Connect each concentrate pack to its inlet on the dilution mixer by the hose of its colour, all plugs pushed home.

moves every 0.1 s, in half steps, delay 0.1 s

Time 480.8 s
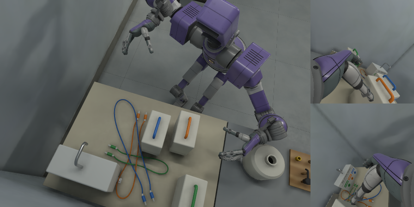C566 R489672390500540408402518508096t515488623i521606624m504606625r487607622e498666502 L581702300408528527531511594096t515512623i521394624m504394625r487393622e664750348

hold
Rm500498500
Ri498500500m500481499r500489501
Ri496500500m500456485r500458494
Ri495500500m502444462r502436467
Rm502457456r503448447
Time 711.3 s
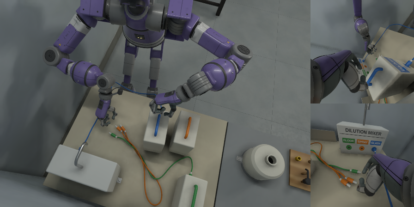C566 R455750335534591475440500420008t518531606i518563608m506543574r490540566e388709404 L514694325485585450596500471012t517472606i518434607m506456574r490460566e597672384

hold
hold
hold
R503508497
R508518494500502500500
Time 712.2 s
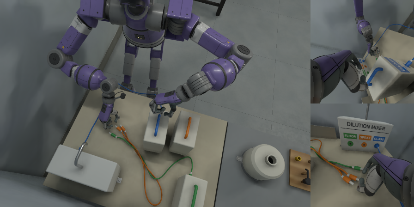C566 R459758333534591474439500421008t518531606i518563608m506543574r490540566e393714403 L514694325485585450596500471012t517472606i518434607m506456574r490460566e597672384

R507528495
R502516498
R500508500
hold
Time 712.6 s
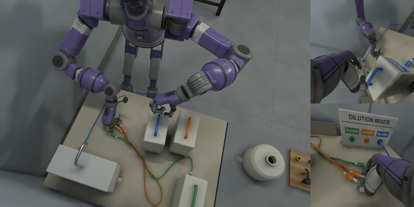C566 R460764332533591474439500421008t518531606i518563608m506544574r490540566e394715403 L514694325485585450596500471012t517472606i518434607m506456574r490460566e597672384

hold
hold
Rt500505500i501495500
hold
Ri501495500
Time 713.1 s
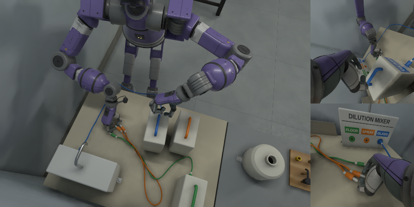C566 R460764332534591474439500421003t518534607i518560608m506543574r490540566e394715403 L514694325485585450596500471012t517472606i518434607m506456574r490460566e597672384

Ri501495500
Rt500501500i500495500
Rt500501500i500495500
Rt500499499i500499499
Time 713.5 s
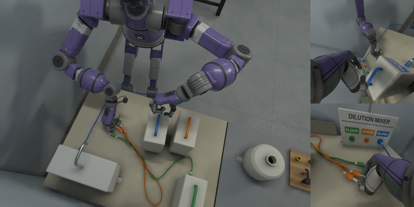C566 R460763332534591474439500421000t518535607i519555609m506543574r490540566e394715403 L514694325485585450596500471012t517472606i518434607m506456574r490460566e597672384

Rt500503497i500497497m500500498r500500498
Rt500506496i501495496m500500497r500500497
Rt501506496m500500497
Rt501507497i501493497m500500497r500500497
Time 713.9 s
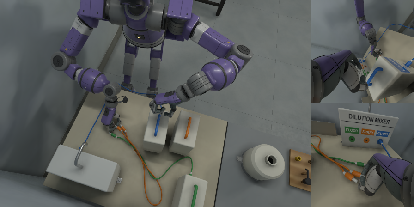C566 R460764332533591474439500421000t518536605i519554607m506544571r490540563e394715403 L514694325485585450596500471012t517472606i518434607m506456574r490460566e597672384

Rm500500497r500500497
Rm500500497
Rm500500497r500500497
R498500502t500506498i501495498m500500497
R495498505500498500500t500503499i500497499m500500497r500501497
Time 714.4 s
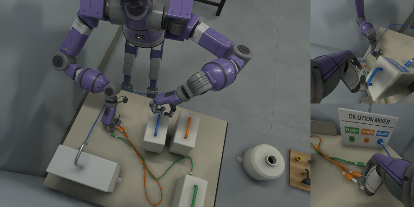C566 R460764332534591474439500421000t518536605i519554607m506544567r490540560e394715403 L514694325485585450596500471012t517472606i518434607m506456574r490460566e597672384

R490498510500494500500m500500497
R482496514500490500500m500501498r500501499
R474498517500486500500r500501500
R467498517500480500500m500501501
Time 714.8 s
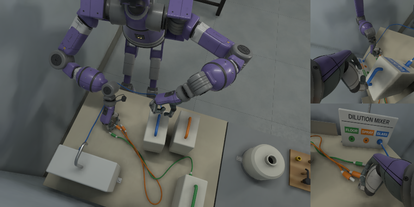C566 R457763334535591476443500418000t518536606i519554608m507544564r490541557e389713406 L514694325485585450596500471012t517472606i518434607m506456574r490460566e597672384

R465500517500478500500
R466500515500478500500
R473500510500480500500
R480500506500486500500
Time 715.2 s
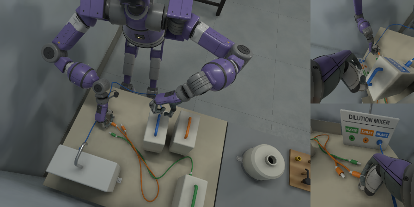C566 R450763338538591481456500410000t518536606i519554608m507545565r490542558e381708412 L514694325485585450596500471012t517472606i518434607m506456574r490460566e597672385

R489502504500492498500
hold
hold
hold
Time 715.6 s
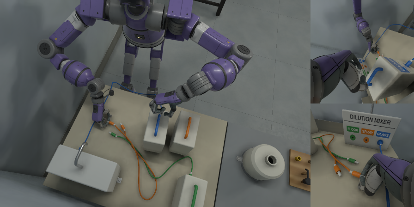C566 R449763339539590483461500408000t518536606i519554608m507545565r490542558e379706414 L514694325485585450596500471012t517472606i518434607m506456574r490460566e597672385

hold
hold
Rt500503499i500497498m500499501r500500501
Rt500498500i500503499m500500502r500499504
Rt500494502i499510500m500498505r500499506
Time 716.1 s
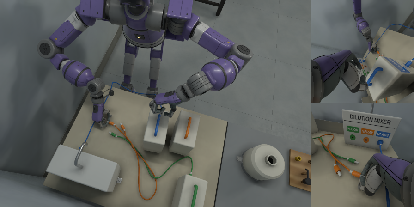C566 R449763339539590483461500408000t518535606i519555608m507544566r490542559e379706414 L514694325485585450596500471012t517472606i518434607m506456574r490460566e597672384

Rt500492500i499511500m500500503r500499506
Ri499509500m500500502r500499505
Rm500500505
hold
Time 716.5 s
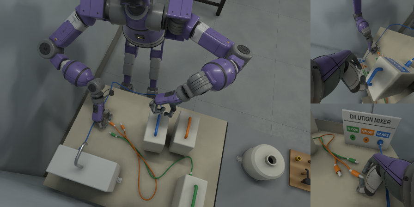C566 R449763339539590483461500408012t518528606i518566607m507544570r490540566e379706414 L514694325485585450596500471012t517472606i518434607m506456574r490460566e597672384

hold
hold
hold
R498496500
R498490502
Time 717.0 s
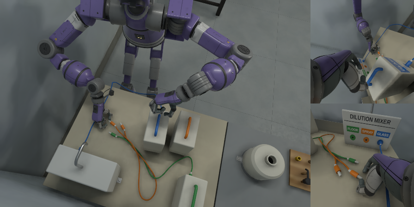C566 R449763339539590483461500408012t518528606i518566607m507543574r490540566e379706414 L514694325485585450596500471012t517472606i518434607m506456574r490460566e597672384

R495480503
R493470505e488478499
R496460507
R506450512
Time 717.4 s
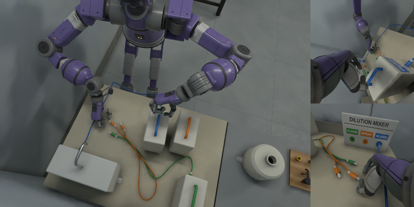C566 R447758339539590483460500408012t518528606i518566607m507543574r490540566e377703414 L514694325485585450596500471012t517472606i518434607m506456574r490460566e597672384

R523448518
R545446521
R566450525
R582452529e542510444
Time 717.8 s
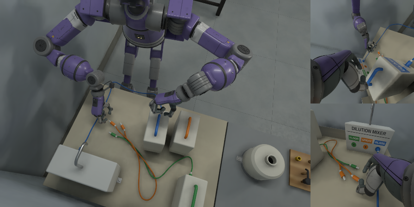C566 R454748343539590483460500408012t518528606i518566607m507543574r490540566e379702410 L514694325485585450596500471012t517472606i518434607m506456574r490460566e597672384

R591452533e556512435
R597452535e570514430
R595452534
R593454534
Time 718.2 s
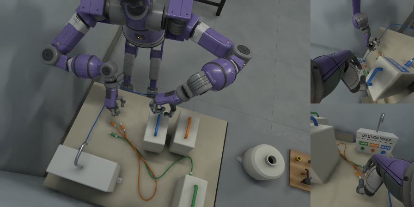C566 R473737350539590483460500408012t518528606i518566607m507543574r490540566e393705396 L514694325485585450596500471012t517472606i518434607m506456574r490460566e597672384

R585456530
R576462528e584500446
R557472519
R542478514
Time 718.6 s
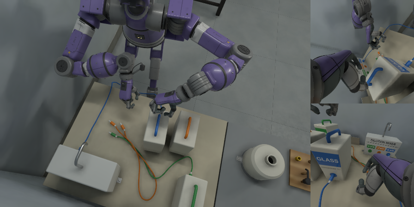C566 R489729356539590483461500408012t518528606i518566607m507543574r490540566e409706385 L514694325485585450596500471012t517472606i518434607m506456574r490460566e597672384

R525486508
hold
hold
hold
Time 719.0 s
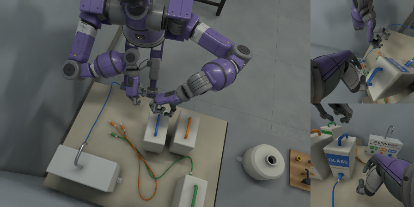C566 R494727357539590483460500408012t518528606i518566607m507543574r490540566e413706383 L514694325485585450596500471012t517472606i518434607m506456574r490460566e597672384

R500494500e509524514 L500494500
R502478500500498502500e532560546 L500476500e489518493
R502462500e553574574 L498458502498500500500e480526487
R500456500e564562587 L500454500e474522490
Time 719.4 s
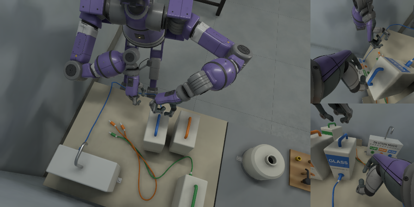C566 R494723357539591484462500408012t518528606i518566607m507543574r490540566e419716391 L514690325484585450596500471012t517472606i518434607m506456574r490460566e595674383

R498462500e572550590 L500460500e473514492
R500480500500502500500e576548587 L500480498e475522492
R500498500e568546571 L500498498502500500500e479528493
Re538528540 Le489520495
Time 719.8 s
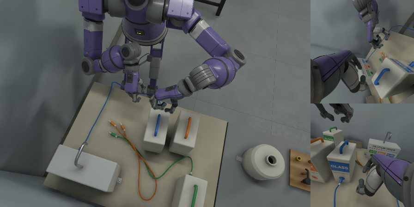C566 R494717357539591484461501408012t518528606i518566607m507543574r490540566e434725408 L514684325485585449596500471012t517472606i518434607m506456574r490460566e590679381

hold
hold
hold
L500500500 B499499497
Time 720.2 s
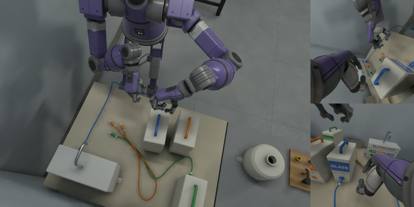C566 R494717357539591484461500408012t518528606i518566607m507543574r490540566e436727410 L514684325484585450596500471012t517472606i518434607m506456574r490460566e589679381

B498497487
B495493471
R498500502 B492488454
B490484441
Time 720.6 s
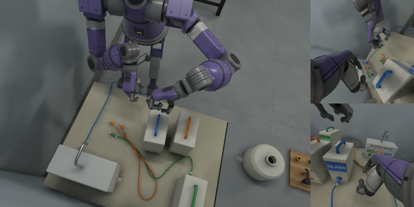C566 R487717359538591482456500410012t518528606i518566607m507543574r490540566e430727416 L505684325481585451594500465012t517472606i518434607m506456574r490460566e581679376

B488482432
B487482429
B487482431
B489484439
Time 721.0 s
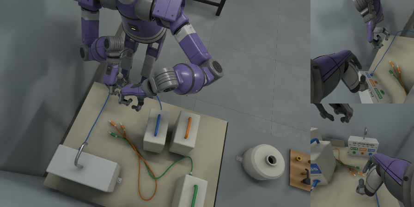C566 R461717368534591475439500420012t518528606i518566607m507543574r490540566e416727436 L473684331472585455585500448012t517472606i518434607m506456574r490460566e557679366

B492488451
B494492465
B497496483
hold
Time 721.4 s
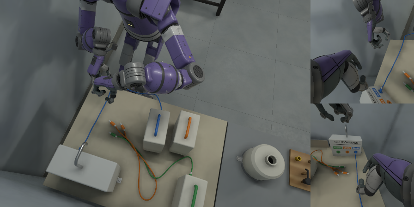C566 R446717376530591470430500429012t518528606i518566607m507543574r490540566e411727447 L452684339467585459578500437012t517472606i518434607m506456574r490460566e543679363

hold
hold
hold
hold
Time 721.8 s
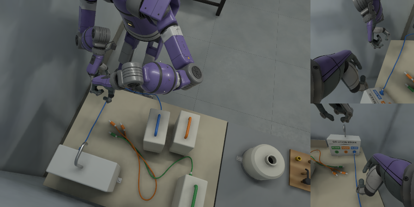C566 R446717376530591470430500429012t518528606i518566607m507543574r490540566e411727447 L453684338467585459578500437012t517472606i518434607m506456574r490460566e544679363

Le494508501
Le480526499
Le465542500
Le456552502
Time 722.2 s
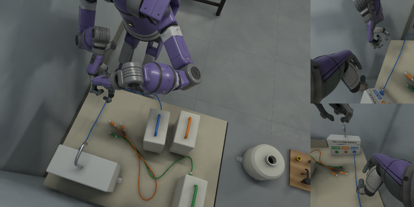C566 R446717376530591470430500429012t518528606i518566607m507543574r490540566e411727447 L453684338467585459578500437012t517472606i518434607m506456574r490460566e540684363

Le450550503
Le446548504
Le450540505
hold
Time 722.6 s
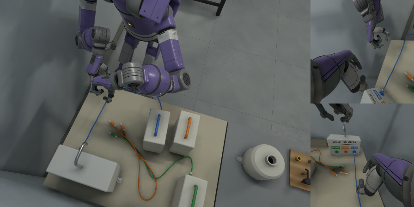C566 R446717376530591470430500429012t518528606i518566607m507543574r490540566e411727447 L453684338466585459578501437012t517472606i518434607m506456574r490460566e530694364

hold
hold
R491504494500498498500 L500504500502496500500
R479508485499496496500 L500510498504492501500
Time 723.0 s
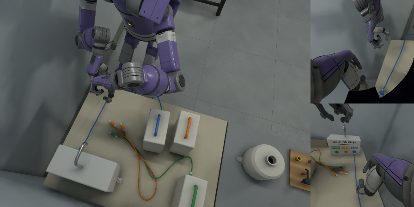C566 R445717376530591471430500429012t518528606i518566607m507543574r490540566e411727447 L453685338467585459579501438012t517472606i518434607m506456574r490460566e529695364

R461512473498492491500e450492513 L503518497508486502500
R447514463496488489500e422480517 L505524497512480503500
R433518452497486487500e422478525 L505532495516474504500
R423524443495484485500e440484529 L506536493519468504500
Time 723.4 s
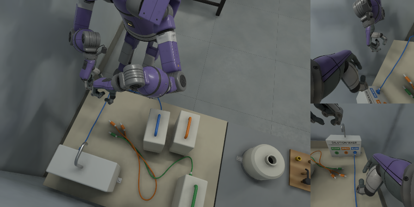C566 R436720369539588472436504424012t518528606i518566607m507543574r490540566e399724451 L454689338471588462586507450012t517472606i518434607m506456574r490460566e532698367

R415528440496482483500 L508540494519466504500
R412528439494482482500 L508540494519466504500
R412524439494482482500 L505538495519468504500e509530525
R413526439494482482500 L505540495519468504500
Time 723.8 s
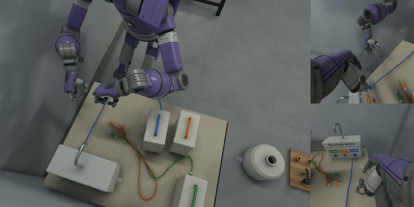C566 R419726356553581476447509416012t518528606i518566607m507543574r490540566e389720454 L455698337476592468595515473012t517472606i518434607m506456574r490460566e535704372

R414526437494482482500 L505542495519466504500
R417526440494484482500 L505540495519468504500
R428522447495486485500 L505538495519468504500
R439520455496488489500 L505540495519468504500
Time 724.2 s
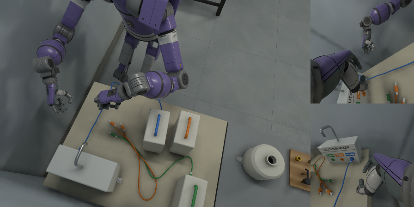C566 R402730344566573480459512409012t518528606i518566607m507543574r490540566e385714448 L456706336480595477598520499012t517472606i518434607m506456574r490460566e537710377

R456516467497490493500 L506540493518468504500
R470510477497494495500 L506542493519466504500
R486504489498498498500 L505540495519466504500
L505540495519466504500
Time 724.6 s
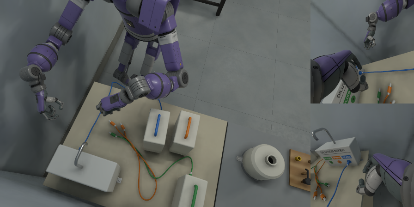C566 R395732339570569483465513407012t518528606i518566607m507543574r490540566e385710443 L458715335481597486594522526012t517472606i518434607m506456574r490460566e537715383

L505540495518468504500e491526529
L505540495518468504500
L505542495520466503500
L505540495520468503500
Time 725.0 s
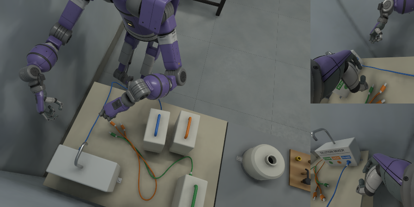C566 R395732339570570483464513407012t518528606i518566607m507543574r490540566e385710443 L459723334481598495584519550012t517472606i518434607m506456574r490460566e536720389

L505540495519468504500
L505542495519466504500
L507542495519466504500
L505542495519466504500
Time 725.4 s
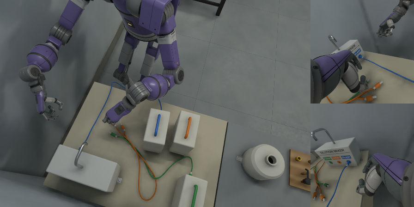C566 R395732339570570483464512407012t518528606i518566607m507543574r490540566e385710443 L460732334478597505569513571012t517472606i518434607m506456574r490460566e534724394

L505542495518468504500
L505542497518470504500
L502546498516472504500
L500546498512476501500
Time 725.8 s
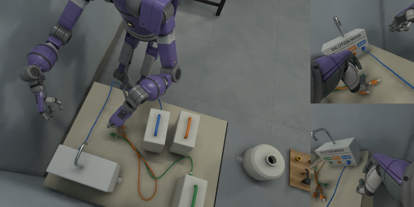C566 R395732339570570483464512407012t518528606i518566607m507543574r490540566e385710443 L461741333473595512551504586012t517472606i518434607m506456574r490460566e531728399

L500544500508484500500
L498540500506490501500
L498530502
L498520502
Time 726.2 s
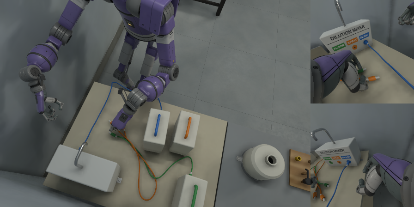C566 R395732339570570483464512407012t518528606i518566607m507543574r490540566e385710443 L460749333471595514544500590012t517472606i518434607m506456574r490460566e529730403

L498510502500500500500
hold
hold
hold
L496508501
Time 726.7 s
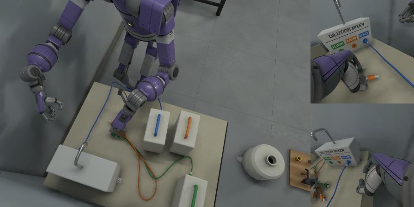C566 R395732339570570483464512407012t518528606i518566607m507543574r490540566e385710443 L460750333471595514544500590012t517472606i518434607m506456574r490460566e529730403

L491520504
L486536509
L481544510500498500500
L484546509
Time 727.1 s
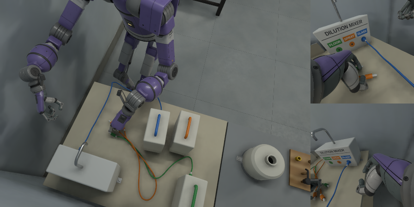C566 R395732339570570483464513407012t518528606i518566607m507543574r490540566e385710443 L457757335471595514543500590012t517472606i518434607m506456574r490460566e527731406

L486542507
L493530505
L496516501
L500508500
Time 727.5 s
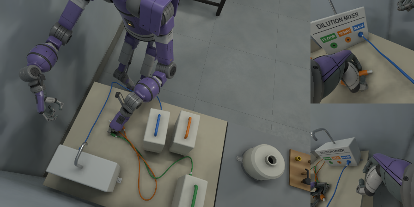C566 R395732339570570483464512407012t518528606i518566607m507543574r490540566e385710443 L455763336471595514543500590012t517472606i518434607m506456574r490460566e526732408

hold
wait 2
Lt500495500i500505500
hold
hold
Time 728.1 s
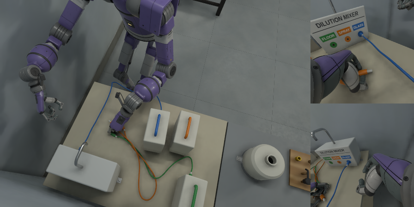C566 R395732339570570483464512407012t518528606i518566607m507543574r490540566e385710443 L455764336471595514543500590009t517470607i518436608m506457574r490460566e526733408

Li501505500
Lt500502500i501505500
Lt500500499i500503499
Lt501491495i501508495m500500497r500500498
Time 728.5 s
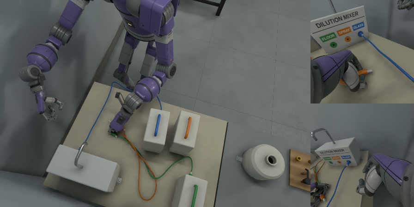C566 R395732339570570483464512407012t518528606i518566607m507543574r490540566e385710443 L455764336471595514543500590006t517469607i518441608m506457574r490460566e526733408

Lt502483491i503512491r500500497
Lt502483491i503514491m500500497
Lt502482491i502516492m500500497r500500497
L500498500m500500497r500500497
